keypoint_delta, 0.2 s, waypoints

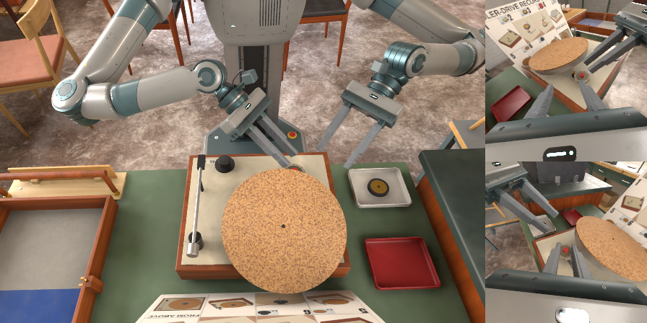R 86 591 451, 68 57 -46, -57 0 -82, 26. L 195 584 448, -58 58 -58, -71 -1 70, 66. Base. Camera 1514, -3 80 60, 100 4 0

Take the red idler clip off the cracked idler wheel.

R509516493 L500500500 B500500500
